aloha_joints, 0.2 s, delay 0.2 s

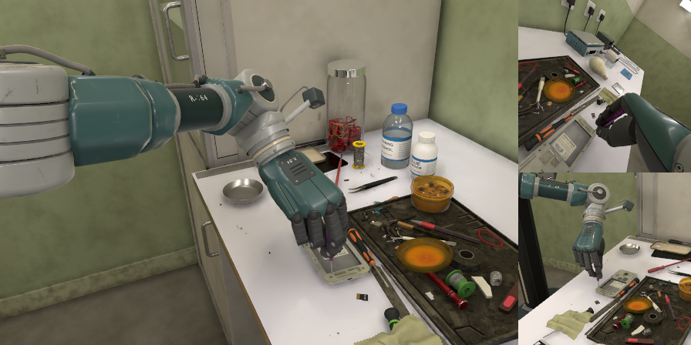R joints 94 47 -110 89 52 -92 125, 616 -332 63, 13 -10 -99, 23 -97 13, 0, tips 17 40 124, 25 54 126, 6 51 124, -10 41 61, -21 40 56. Torso joints 585. Camera 398 -757 447, 25 83 -49, 94 -33 -8
[1.639, 0.819, -1.916, 1.557, 0.906, -1.608, 2.186, 0.00, 0.017, 0.040, 0.124, 0.025, 0.054, 0.126, 0.006, 0.051, 0.124, -0.010, 0.041, 0.061, -0.021, 0.040, 0.056, 0.585]

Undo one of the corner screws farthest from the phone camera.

[1.620, 0.778, -1.896, 1.493, 0.948, -1.676, 2.253, 0.00, 0.017, 0.043, 0.124, 0.023, 0.049, 0.125, 0.006, 0.052, 0.124, -0.010, 0.041, 0.061, -0.021, 0.040, 0.056, 0.587]
